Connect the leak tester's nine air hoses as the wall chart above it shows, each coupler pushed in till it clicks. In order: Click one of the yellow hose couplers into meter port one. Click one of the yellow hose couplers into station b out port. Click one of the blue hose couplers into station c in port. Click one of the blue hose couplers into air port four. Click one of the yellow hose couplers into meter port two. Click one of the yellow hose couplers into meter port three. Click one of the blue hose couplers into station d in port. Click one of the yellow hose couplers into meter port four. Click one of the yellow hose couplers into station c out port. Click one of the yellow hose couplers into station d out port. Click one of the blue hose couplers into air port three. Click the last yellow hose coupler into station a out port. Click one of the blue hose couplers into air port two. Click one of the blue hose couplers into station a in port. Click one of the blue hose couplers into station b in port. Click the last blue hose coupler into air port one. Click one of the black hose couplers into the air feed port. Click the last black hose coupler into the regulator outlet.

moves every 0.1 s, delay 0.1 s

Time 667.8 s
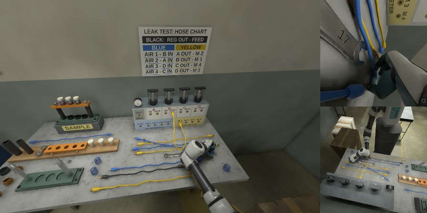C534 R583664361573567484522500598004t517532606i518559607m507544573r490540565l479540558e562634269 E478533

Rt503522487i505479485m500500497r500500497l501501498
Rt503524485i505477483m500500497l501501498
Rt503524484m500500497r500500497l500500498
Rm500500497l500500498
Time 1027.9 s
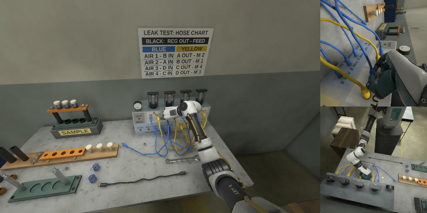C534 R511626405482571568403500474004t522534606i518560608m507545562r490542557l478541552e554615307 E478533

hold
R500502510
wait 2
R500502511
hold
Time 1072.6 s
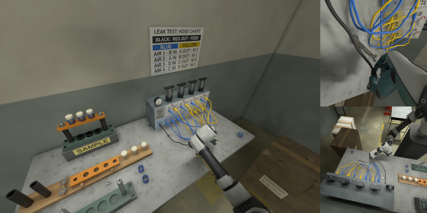C534 R583645373567575497487515598004t518533607i518559609m507545561r490542555l478542550e577625278 E478533

R476458506490473509500t502521487i505478484m500500501
R477462505491474508500t502523485i505476482
R474467505493474508500t503525483i506474479
R469474506494473508500
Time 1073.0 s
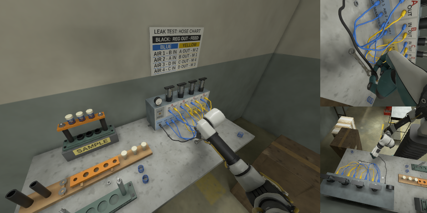C534 R573630375557582509451525584004t518533606i518558609m507545562r490543555l478542550e588613286 E478533

R465481508496473508500
R462486509499472508500
R460488510501471508500
R461489509502471507500
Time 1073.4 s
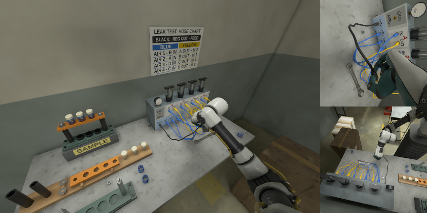C534 R559622379543588523421523557004t518534607i518559609m507545562r490543555l478542550e589608292 E478533

R462489509503472507500
R462489508505472507500
R464489508506473506500
R465490507507473506500
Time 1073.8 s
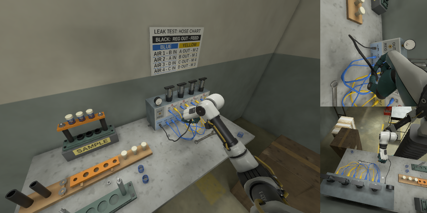C534 R543618383522589540404514523004t518534607i518559609m507545562r490543555l478542550e582608297 E478533

R466490507509474506500
R466490506510474507500
R466490506511473507500
R466490507513474508500
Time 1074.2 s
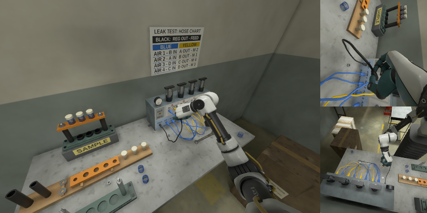C534 R529614387497585553401505487004t518534607i518559609m507545562r490543555l478542550e576609302 E478533

R467492508513476508500
R470497510512479507500
R475507513509485505500
R479518517505492503500
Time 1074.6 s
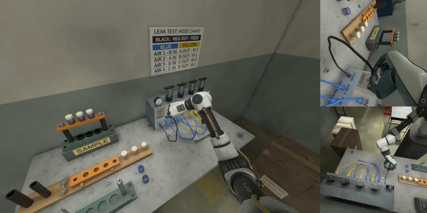C534 R515612391469573561411500455004t518534607i518559609m507545562r490543555l478542550e568609306 E478533

R483526518502496501500t502521486i505477482
R487528518t501517490i504480486m500500499
R489524516501500500500t501518489
R491517514t502520487i505478483
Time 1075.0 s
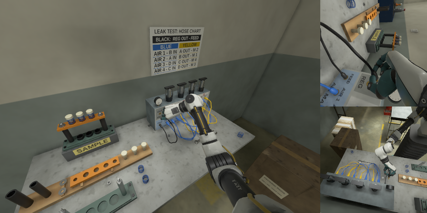C534 R507621398462569561415500447004t518533607i519559609m507545562r490543555l478542550e557610310 E478533

R493510510t502523485i505476481m500500501
R495504507t502522485
R496500504t502518489i505479485m500500499
Rt502514492i504483488r499501499l500501499
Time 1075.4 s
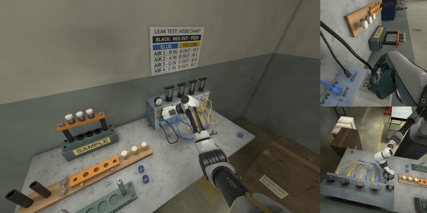C534 R505627403462569562415500448004t517534606i518559609m507545562r490543555l478542550e551609312 E478533

Rt501511494i503485490m500500499
Rm500500501
Rr500500501l501499501
hold
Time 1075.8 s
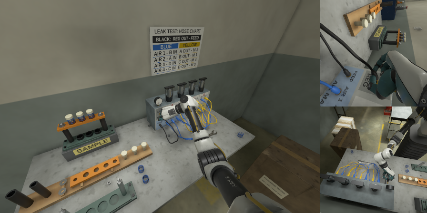C534 R504627404462569562415500448004t517533606i518559609m507545561r489544554l477543549e550608312 E478533

hold
R500498498
hold
hold
R500498498
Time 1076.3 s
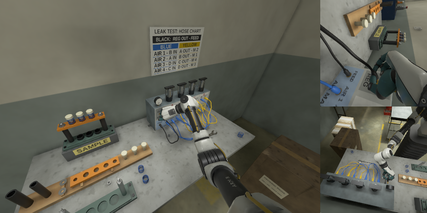C534 R504627404462569562415500448004t517533606i519559609m507545562r490544556l478542551e551608312 E478533

hold
hold
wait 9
Rt503511494
hold
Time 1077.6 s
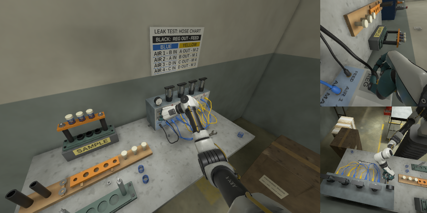C534 R504627404462569562415500448004t517533606i519559609m507545562r490544556l478542551e551608312 E478533

hold
hold
hold
hold
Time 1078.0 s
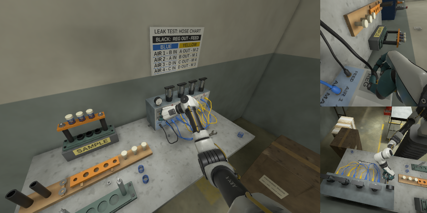C534 R504627404462569562415500448004t518533606i519558609m507545562r490544556l478542551e551608312 E478533

hold
hold
hold
hold
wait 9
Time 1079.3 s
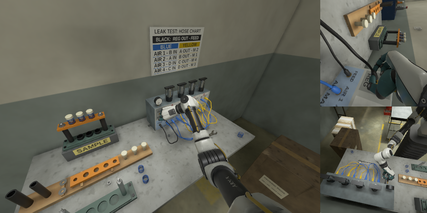C534 R504627404462569562415500448004t518533606i519558609m507545562r490544556l478542551e551608312 E478533

hold
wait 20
R498500501
R496501503
R495501504t500511495
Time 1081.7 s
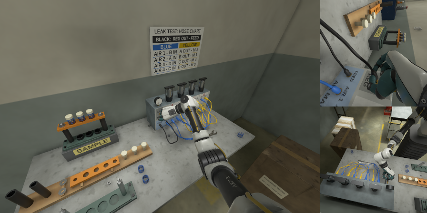C534 R504627404462569562415500448004t518533606i519558609m507545562r490544556l478542551e550608312 E478533

R495500505
R496499505
R496497505
R497495503499499499500
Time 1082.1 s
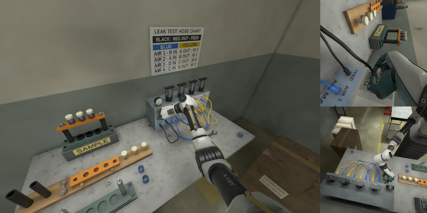C534 R503628406462569562415500448004t518533607i519558609m507545562r490544556l478542551e548606314 E478533

R497493502
R497493502500499500500t501514493i503483488
R498495501t502517491i504481486r500499500
Rt501520489i504479484
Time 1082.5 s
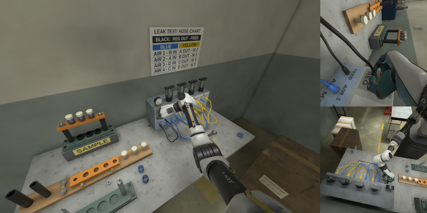C534 R502628408462570560415500447004t518533607i519558609m507545562r490544556l478542551e546604316 E478533

Rt502522487i505477482
Rt502524485i506476480
Rt502525484i506475479
hold
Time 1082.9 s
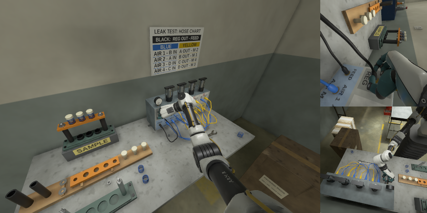C534 R502628408462570560416500446004t519533607i519558608m507545562r490543556l478542551e546604316 E478533

hold
R498496503
R497496505
R496495507501498500500
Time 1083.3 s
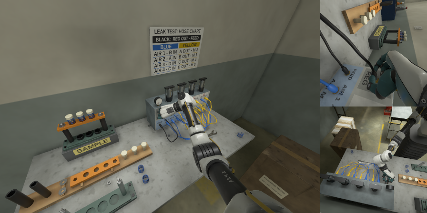C534 R501627408462570560416500446004t519533607i518558608m507545562r490543556l478542551e545604317 E478533

R495495508501496500500
R494494511501495500500
R492494513501495500500
R492494512501496500500t501525483i506475481
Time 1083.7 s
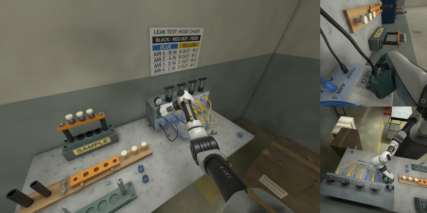C534 R500627411458570557419500441003t522534606i518559608m507545562r490543556l478542551e542598321 E478533

hold
R496494508
hold
R496494508
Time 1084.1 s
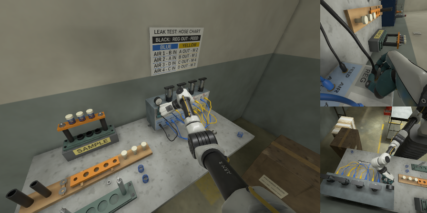C534 R499627412456571556421500439002t524535605i518559608m507545562r490543556l478542551e540593324 E478533

hold
hold
R496494507
R498495504
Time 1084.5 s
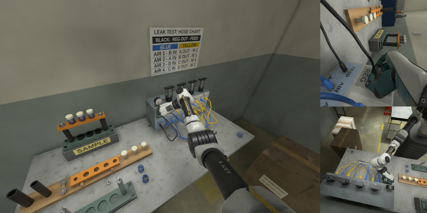C534 R499627412456571556421500438002t524536604i518559608m507545562r490543556l478542551e539592324 E478533

R499496500
R500498497
R501499494
R501499494
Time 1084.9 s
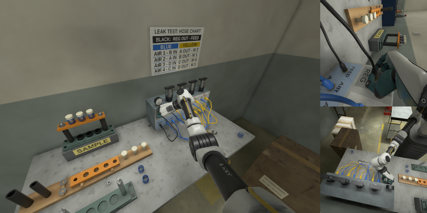C534 R500627411456570557421500439002t524535605i518559608m507545562r490543556l478542551e541595321 E478533

R501498495500500500500
hold
hold
Rt499518490i504480486
Rt500507497i502492496
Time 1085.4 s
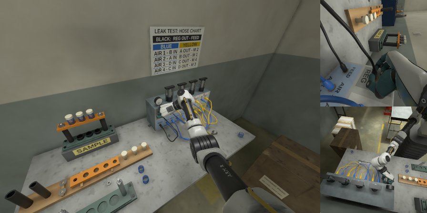C534 R500628410456570557421500439002t522535605i518558609m507545562r490543556l478542551e542597320 E478533

Rt500499500i500501500
Rt500497499i499503499
Rt500496499i499505499
Rt498492500i499507498m500499505r500498504l500498504
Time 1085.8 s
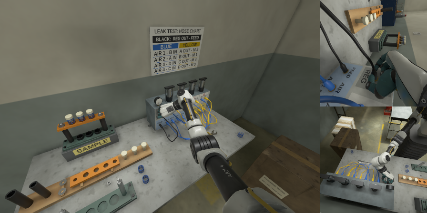C534 R501628409456570557421500439006t522532605i518561609m507545562r490543556l478542551e542597320 E478533

Rt496493501m500499506r500499504l500499503
Rt497498501i500502500m500500506r500500505l501498506
Rt498501500m500500506r500499505l501500503
Rt499502500i500499500m500500505r500500504l500500503
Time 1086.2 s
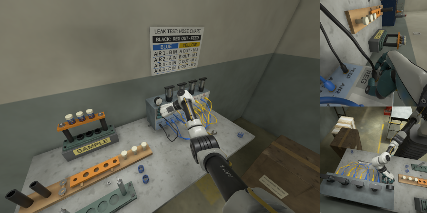C534 R501628410456570557421500439015t519526606i517567608m507545569r490542561l478540556e543597320 E478533

Rt499501500m500499504r500500502l500500502
Rr500500502
hold
Rm500500501l501500501
R500496498r500499501
R500493496
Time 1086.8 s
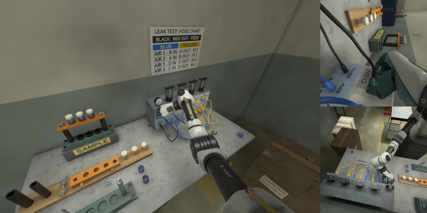C534 R501628410456570557421500439012t518528606i517566608m507543574r490541565l479540559e543597320 E478533

R502487493l500499501
R505479489
R509471484t499496500i499504500
R512466479
